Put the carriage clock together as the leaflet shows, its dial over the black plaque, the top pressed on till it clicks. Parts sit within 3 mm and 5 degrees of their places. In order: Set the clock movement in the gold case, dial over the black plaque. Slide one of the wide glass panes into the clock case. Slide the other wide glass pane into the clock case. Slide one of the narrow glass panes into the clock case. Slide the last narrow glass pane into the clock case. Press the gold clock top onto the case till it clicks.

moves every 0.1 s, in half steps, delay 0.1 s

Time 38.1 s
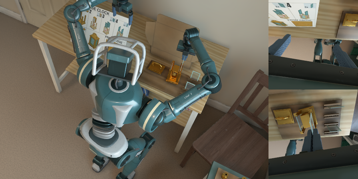C556 R588794507503600507594500466002e605748431 L496766558499600500578501438110e430729524

hold
hold
R500502500
R500506502
R500510502500500498500
R500510502
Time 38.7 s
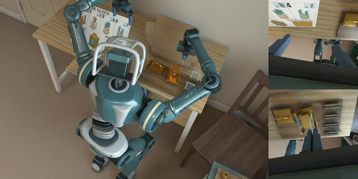C556 R589795508502600507594500466002e605749431 L496766558500600500578501438110e430729524

R500510500
R500508500
R500504498498500502500
R500504500496500501500
R501506504493500503500
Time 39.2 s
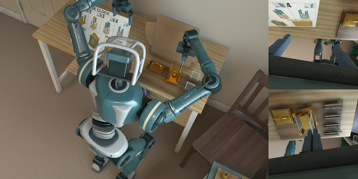C556 R589797507503600506594500466002e605750431 L496766558500600500578501438110e430729524

R503508507489500504500
R503506507489500504500
R501504504
R500502500
hold
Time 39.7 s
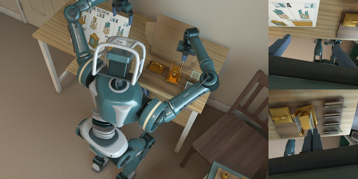C556 R589798509500600500594500466002e604751436 L496766558500600500578501438110e430729524

hold
R500520500
R500542500
R500556500
R500560500e508518502
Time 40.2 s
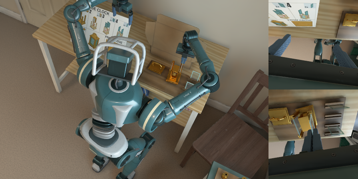C556 R589804509501600500594499466002e605753436 L496766558500600500578501438110e430729524

R500560500
R500556500
R500544498
R500532498
R498522498
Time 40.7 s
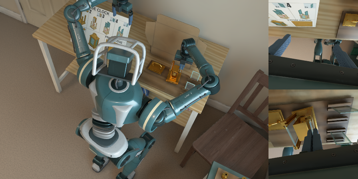C556 R589818509501600500594500466002e607758436 L496766558500600500578501438110e430729524

R498518498
R500510500
hold
hold
R500500500
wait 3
R500500500500500500514
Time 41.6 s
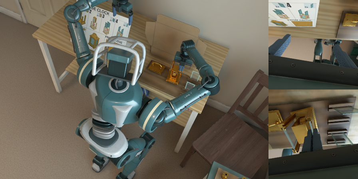C556 R589821509500600500594499466002e608760436 L496766558500600500578501438110e430729524

hold
hold
hold
hold
R500480500500502500500
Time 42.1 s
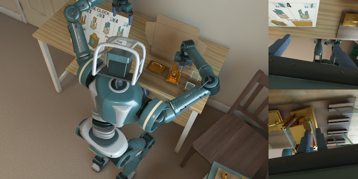C556 R589821509500600500594499466016e608760436 L496766558500600500578501438110e430729524

R500456500500508500500
R504452493500526500500
R510464484500548500500
R516480473502560500500
R522492462502562500500e511484457
